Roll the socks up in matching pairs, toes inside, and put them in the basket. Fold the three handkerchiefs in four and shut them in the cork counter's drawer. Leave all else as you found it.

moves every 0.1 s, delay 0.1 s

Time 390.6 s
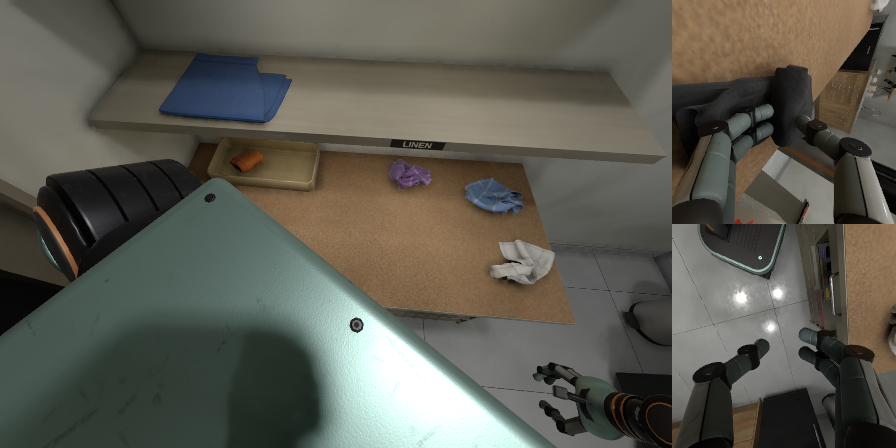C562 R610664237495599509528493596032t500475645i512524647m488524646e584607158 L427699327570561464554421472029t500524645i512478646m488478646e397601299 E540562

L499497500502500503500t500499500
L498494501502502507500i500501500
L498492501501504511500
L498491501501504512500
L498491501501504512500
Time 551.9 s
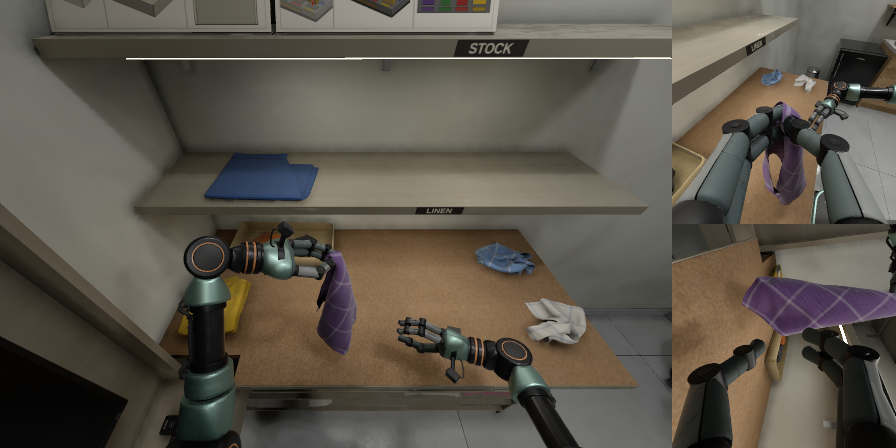C542 R543665327408518534483402506040t500471645i512528646m488528646e591629232 L496606341588537528530500405000t500504646i512497647m488498646e448632261 E500542

hold
hold
hold
hold
hold
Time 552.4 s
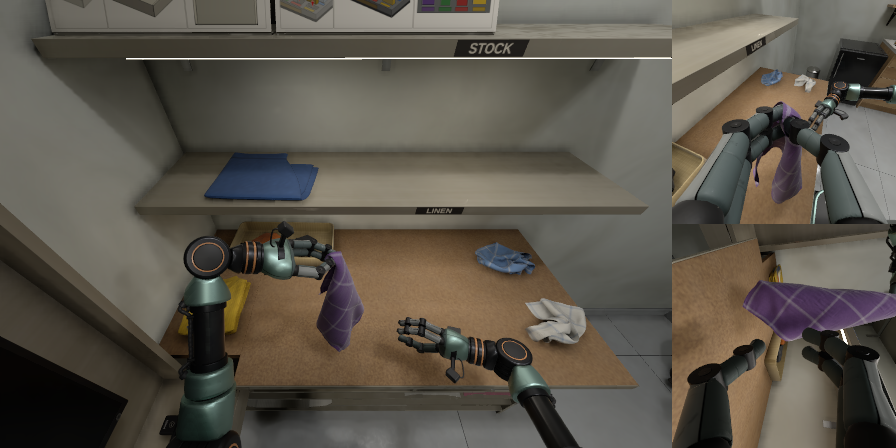C542 R543665327408518534484402506040t500471645i512528646m488528646e591629232 L496606341588537528530500405000t500504646i512497647m488498646e448632261 E500542

hold
hold
hold
hold
hold
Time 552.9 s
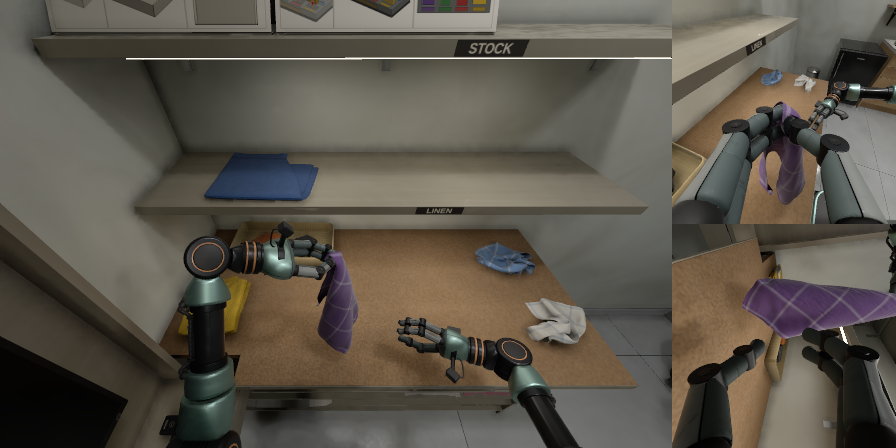C542 R543665327408518534484402506040t500471645i512528646m488528646e591629232 L496606341588537528530500405000t500504646i512497647m488498646e448632261 E500542

hold
hold
hold
hold
hold
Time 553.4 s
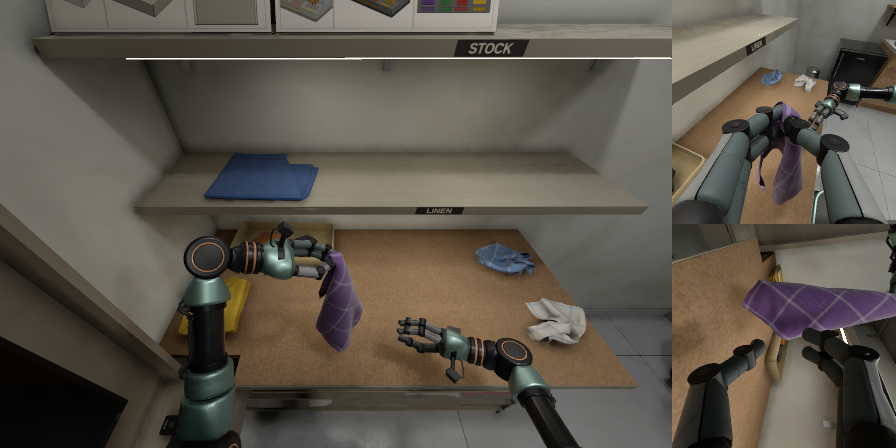C542 R543665327408518534484402506040t500471645i512528646m488528646e591629232 L496606341588537528530500405000t500504646i512497647m488498646e448632261 E500542

hold
hold
hold
hold
hold
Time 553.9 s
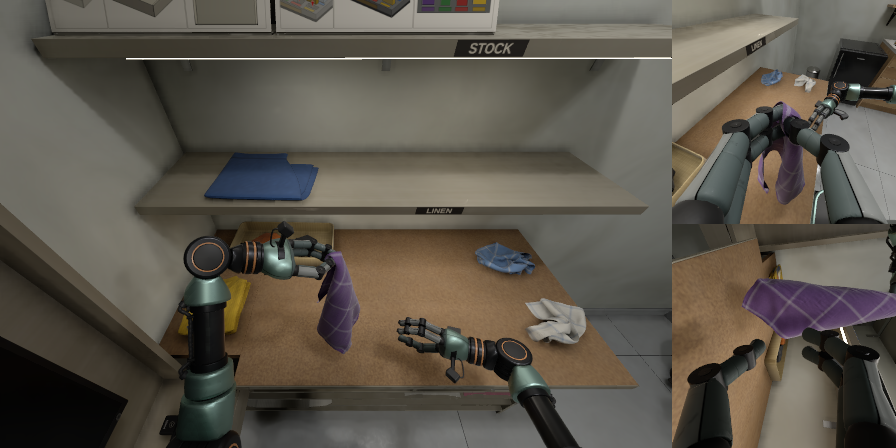C542 R543665327408518534484402506040t500471645i512528646m488528646e591629232 L496606341588537528530500405000t500504646i512497647m488498646e448632261 E500542

hold
hold
hold
hold
hold
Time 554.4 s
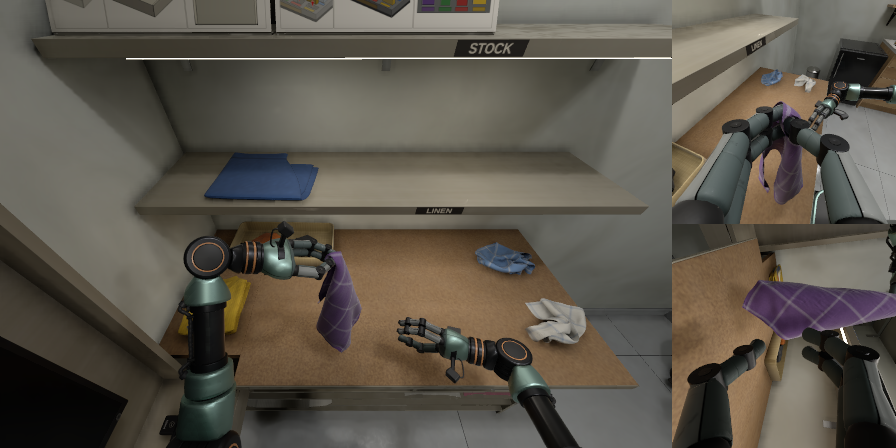C542 R543665327408518534484402506040t500471645i512528646m488528646e591629232 L496606341588537528530500405000t500504646i512497647m488498646e448632261 E500542

hold
hold
hold
hold
hold
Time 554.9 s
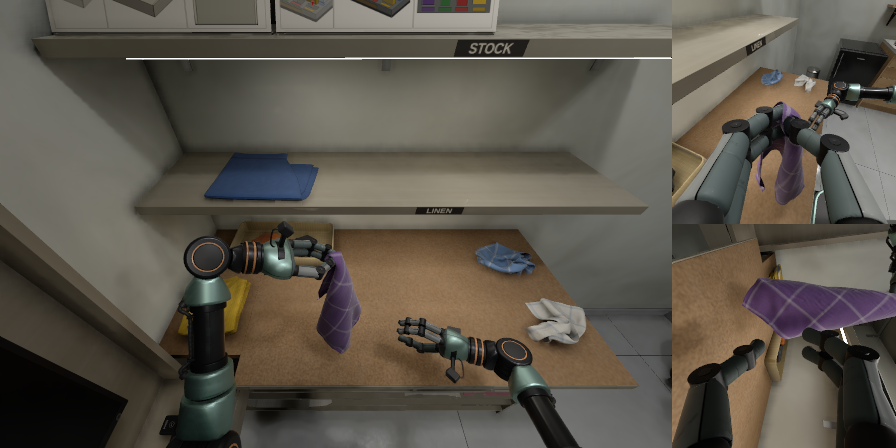C542 R543665327408518534484402506040t500471645i512528646m488528646e591629232 L496606341588537528530500405000t500504646i512497647m488498646e448632261 E500542

hold
hold
hold
hold
hold
hold
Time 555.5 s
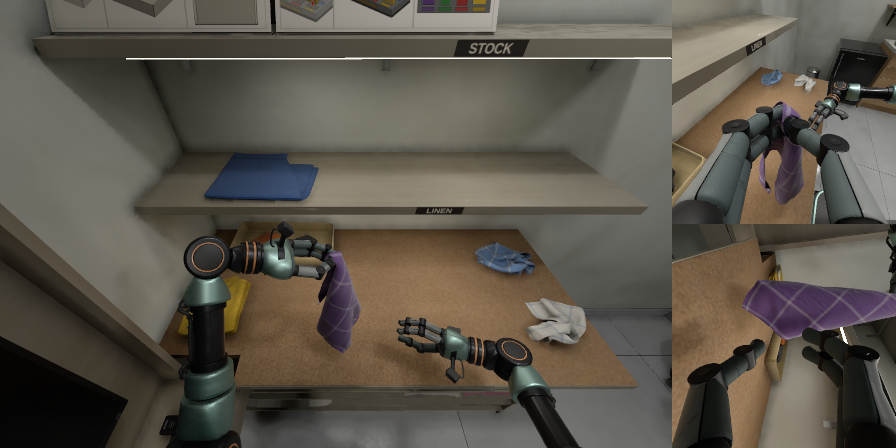C542 R543665327408518534484402506040t500471645i512528646m488528646e591629232 L496606341588537528530500405000t500504646i512497647m488498646e448632261 E500542

hold
hold
hold
hold
hold
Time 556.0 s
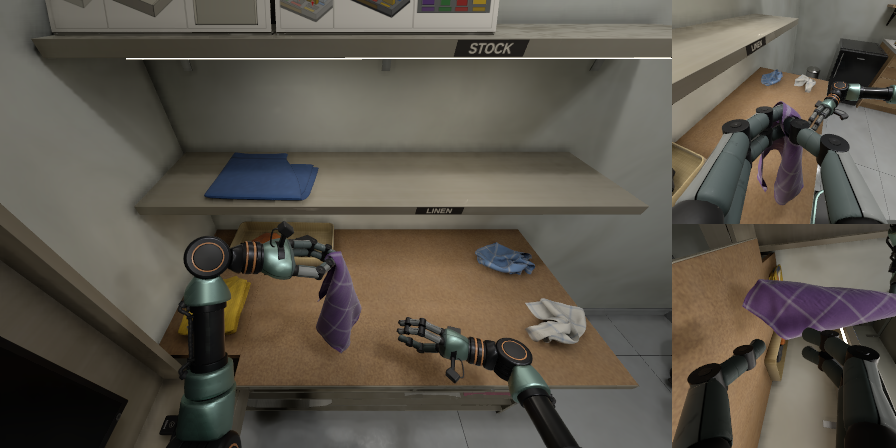C542 R543665327408518534484402506040t500471645i512528646m488528646e591629232 L496606341588537528530500405000t500504646i512497647m488498646e448632261 E500542

hold
L499499499494498498500
L498500499487495496500
L498500499484494495500
L498500499484494494500
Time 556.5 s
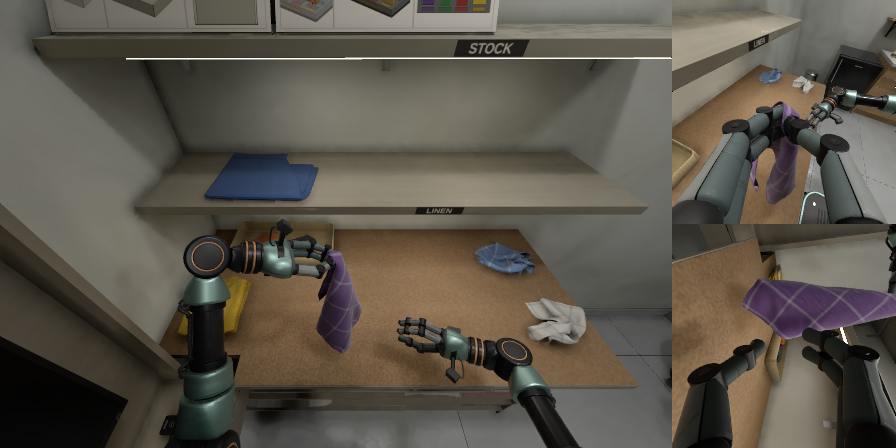C542 R543665327408518534484402506040t500471645i512528646m488528646e591629232 L496606341588538527535485408000t500504646i512497647m488498646e447632262 E500542

L498499498485495494500
L499499498485495494500
L499499499484494494500
L499500499484494494500
L498500499484494494500
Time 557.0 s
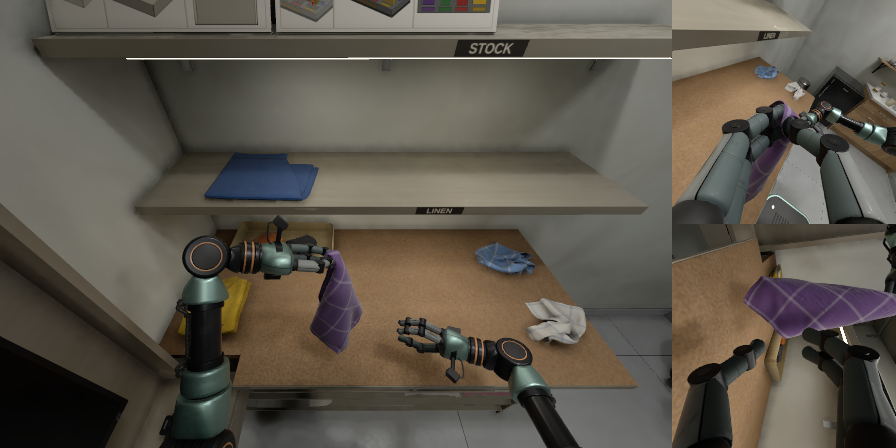C542 R543664327408518534484402506040t500471645i512528646m488528646e591629232 L495606341590536526540458419000t500503645i512497648m488499646e445632262 E500542

L498500499484495495500
L498500499484495495500
L499500499484495494500
L499500498485494494500
L499499498485494494500
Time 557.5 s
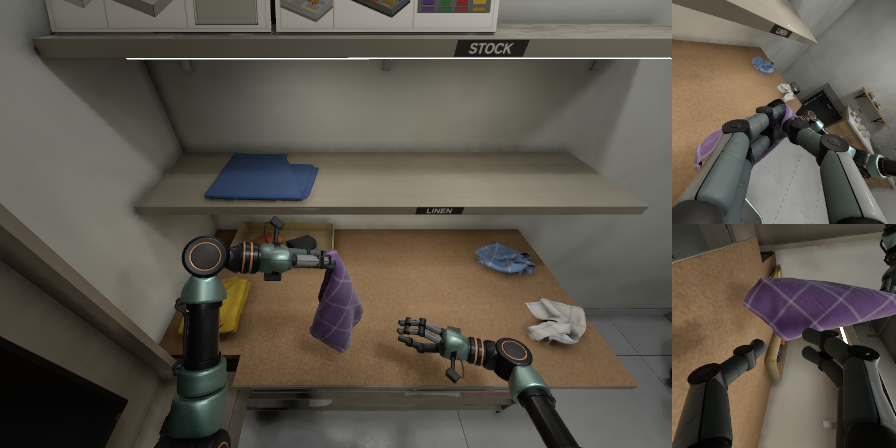C542 R543665327408518534483402506040t500471645i512528646m488528646e591629232 L495606341591534524542433438000t500503645i512497648m488499646e443633262 E500542

L498499499484494495500
L498500499484495495500
L499500499484495494500
L499499499483495494500
L499499499483495495500
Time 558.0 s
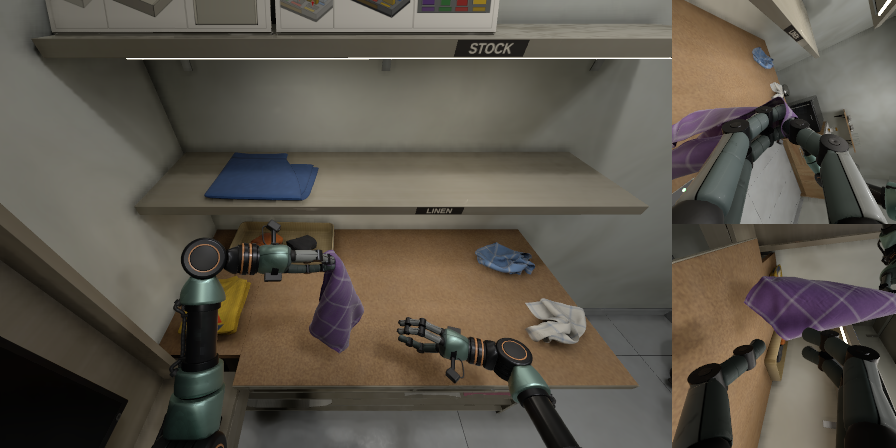C542 R543665327408518534483402506040t500471645i512528646m488528646e591629232 L495606340592532524539414468000t500503645i512497648m488499646e442633261 E500542

L499499499483495495500
L500500499483495495500
L500499499483495495500
L499499499483495495500
L499500499484495495500
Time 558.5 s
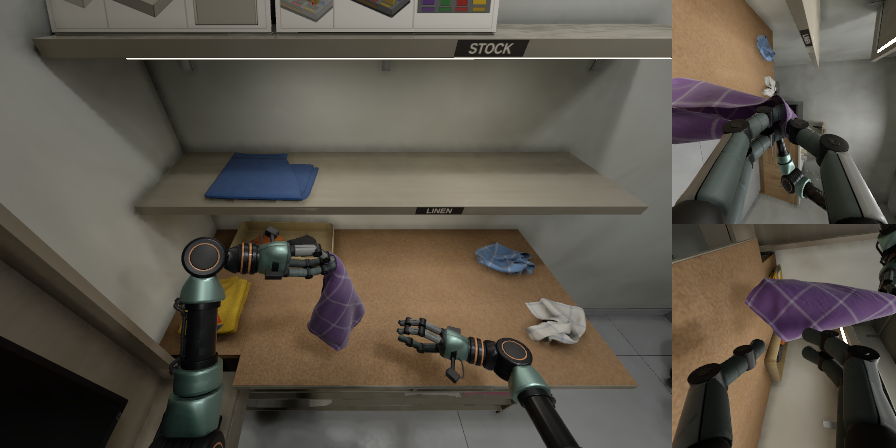C542 R543664327408518534484402506040t500471645i512528646m488528646e591629232 L495606341592531522533406497000t500503645i512497648m488500645e441633262 E500542

L499500499484495495500
L499499499483496495500
L499499499483496495500
L500500499483495495500
L500500499483495495500
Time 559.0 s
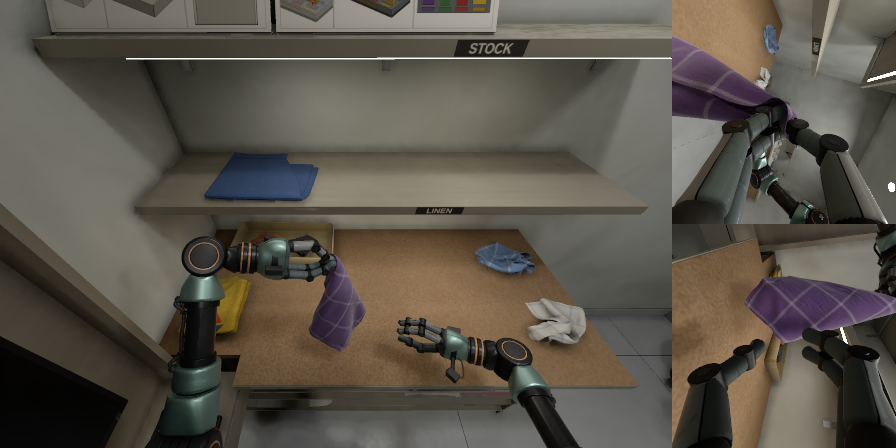C542 R543664327408518534484402506040t500471645i512528646m488528646e591629232 L495607341593530520524407528000t500503645i512497648m488500645e440633262 E500542

L499499498483495495500
L499499498483495495500
L499500499485496495500
L499500499491497497500
L499499499
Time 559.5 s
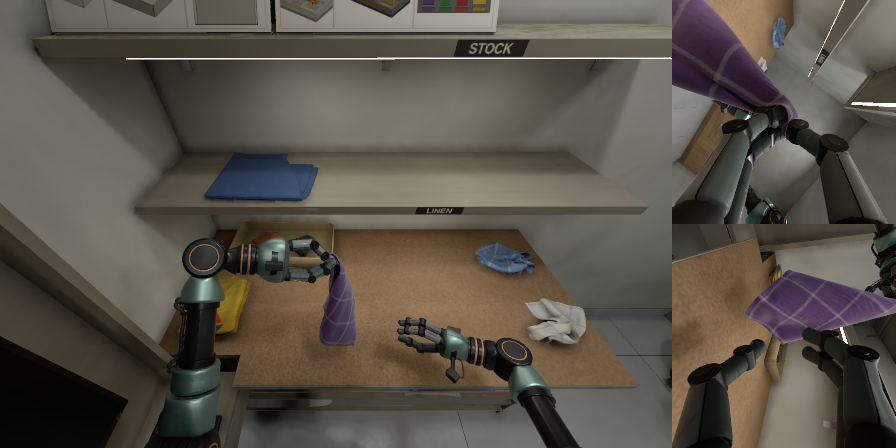C542 R543664327408518534483402506040t500471645i512528646m488528646e591629232 L495607341594527520512418556000t500503645i512497648m488501645e439633261 E500542

L500499499499500500500
L500499499
hold
hold
hold
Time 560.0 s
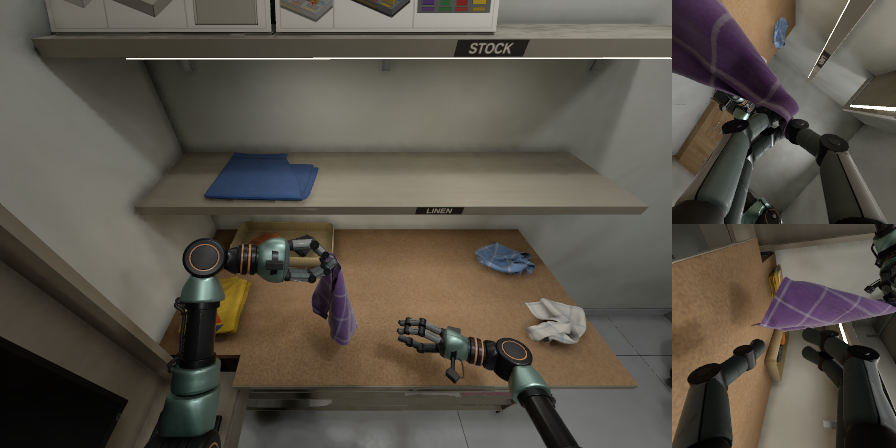C542 R543665327408518534484402506040t500471645i512528646m488528646e591629232 L495607341594528519512419557000t500503645i512497648m488501645e439633262 E500542

hold
hold
hold
hold
hold
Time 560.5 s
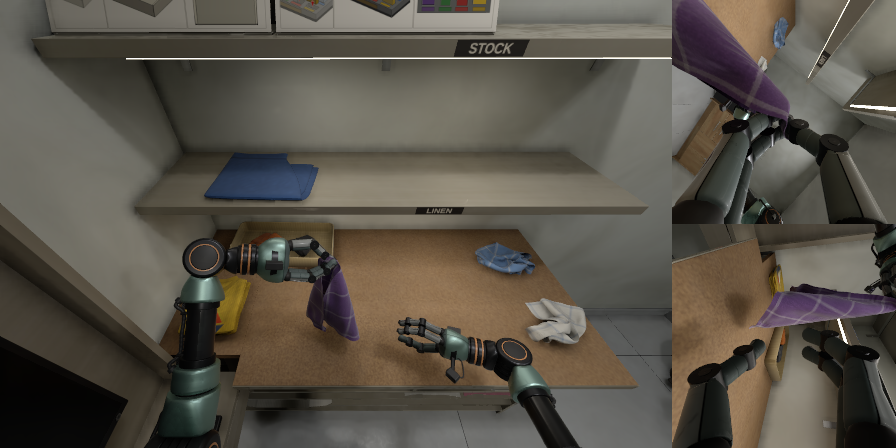C542 R543664327408518534484402506040t500471645i512528646m488528646e591629232 L495607341594528519512419557000t500503645i512497648m488501645e439633262 E500542

hold
hold
hold
hold
hold
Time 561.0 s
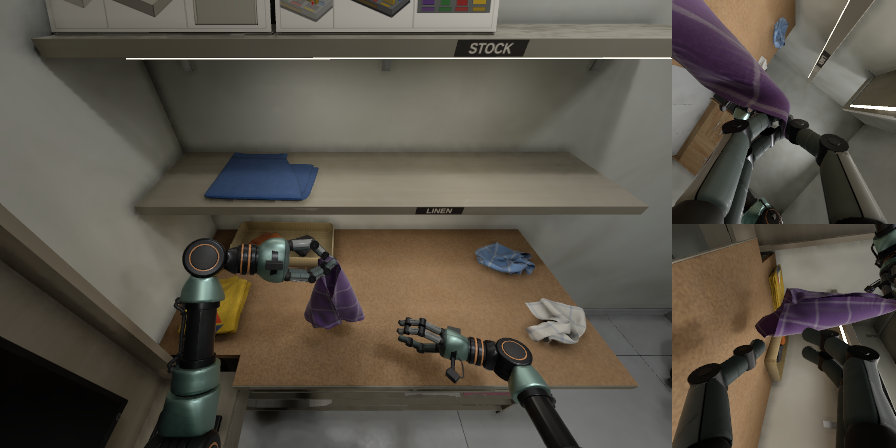C542 R543664327408518534483402506040t500471645i512528646m488528646e591629232 L495607341594528519512419557000t500503645i512497648m488501645e439633262 E500542

hold
hold
hold
hold
hold
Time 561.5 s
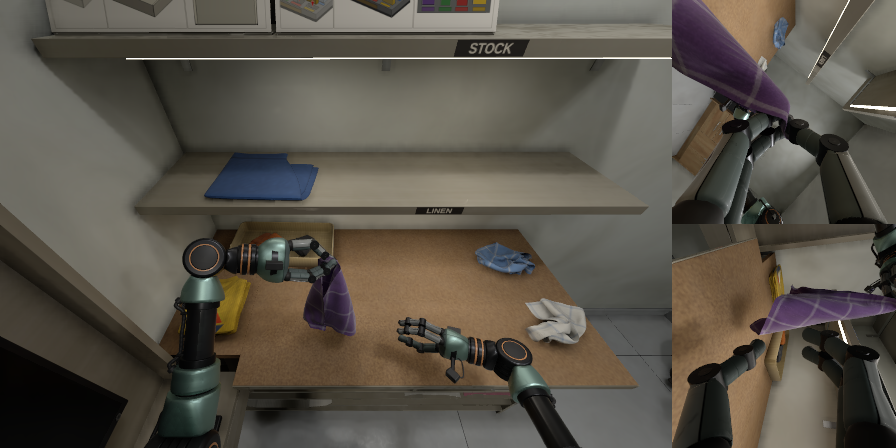C542 R543664327408518534484402506040t500471645i512528646m488528646e591629232 L495607341594528519512419557000t500503645i512497648m488501645e439633262 E500542

hold
hold
hold
hold
hold
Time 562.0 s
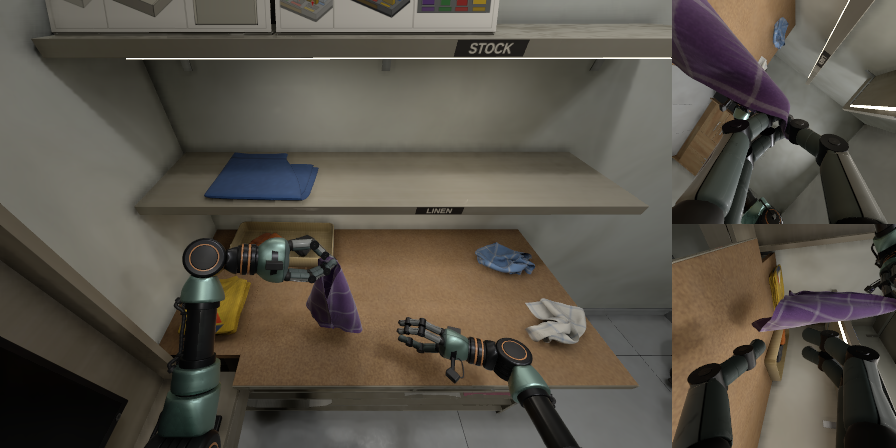C542 R543664327408518534483402506040t500471645i512528646m488528646e591629232 L495607341594528519512419557000t500503645i512497648m488501645e439633262 E500542

hold
hold
hold
hold
hold
